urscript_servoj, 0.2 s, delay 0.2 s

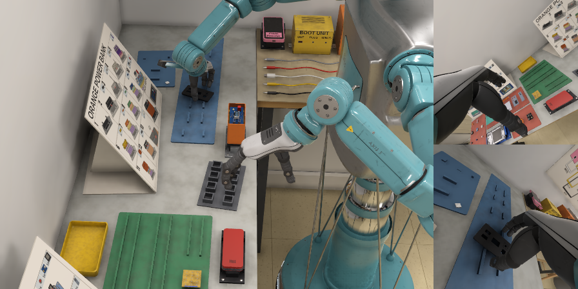R joints 78 27 -102 68 71 -103 163, 488 -297 855, 0 -1 -100, -47 -88 1, 63, tips 15 8 124, 24 85 126, 6 86 125. L joints 11 82 27 124 82 -89 31, 393 409 1179, 0 0 -100, -100 0 0, 96, tips 15 12 123, 21 -106 124, 4 -106 125. Torso joints 352. Base. Camera 518 1210 1997, -4 -74 -67, -100 5 1
servoj([1.3655, 0.4671, -1.7723, 1.1820, 1.2391, -1.7925, 2.8460]) # right
rq_move(89) # right
set_thumb([0.015, 0.008, 0.124]) # right
set_index([0.024, 0.085, 0.126]) # right
set_middle([0.006, 0.086, 0.125]) # right
servoj([0.1862, 1.4392, 0.4666, 2.1685, 1.4260, -1.5583, 0.5338]) # left
rq_move(0) # left
set_thumb([0.015, 0.012, 0.123]) # left
set_index([0.021, -0.106, 0.124]) # left
set_middle([0.004, -0.106, 0.125]) # left
set_torso([0.352])
set_base([0.000, 0.000, 0.0000])

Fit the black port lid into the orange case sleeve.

servoj([1.3630, 0.4512, -1.8028, 1.1545, 1.2505, -1.7595, 2.8446]) # right
rq_move(115) # right
set_thumb([0.016, 0.013, 0.124]) # right
set_index([0.023, 0.080, 0.126]) # right
set_middle([0.006, 0.080, 0.125]) # right
servoj([0.1874, 1.4413, 0.4669, 2.1673, 1.4282, -1.5582, 0.5337]) # left
set_base([0.000, 0.000, 0.0001])
